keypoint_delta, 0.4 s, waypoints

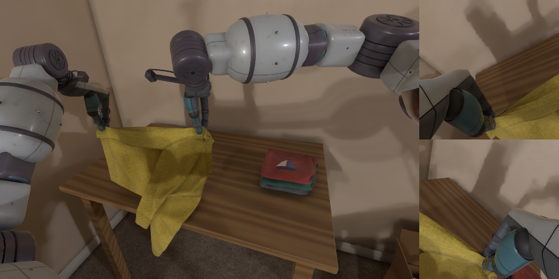R -49 286 621, 1 100 1, 16 -1 99, 0, tips 19 45 154, 29 62 155, 6 63 154. L -375 284 674, 1 100 2, -16 2 -99, 0, tips 19 -46 154, 26 -62 154, 6 -62 154. Base. Camera 551, -3 48 88, 100 5 0

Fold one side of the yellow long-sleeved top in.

R526521539498500496498501496t506530489i499481492m500492496 L526521541499500503499498512t505470488i502519492m501508495 B500500500
